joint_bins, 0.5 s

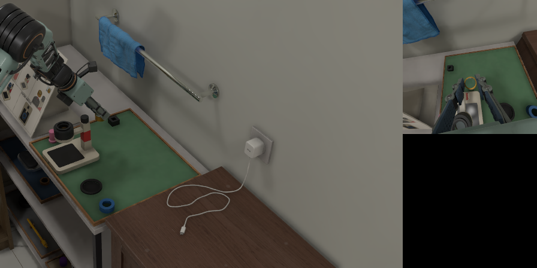R joints 15 35 47 116 88 -34 96, 590 180 929, 59 3 -81, 6 -100 0, 32. Torso joints 328. Base. Camera -187 -983 1933, 58 54 -61, 73 -68 9

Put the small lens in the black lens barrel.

128 106 147 162 121 131 151 49 128 128 128 128
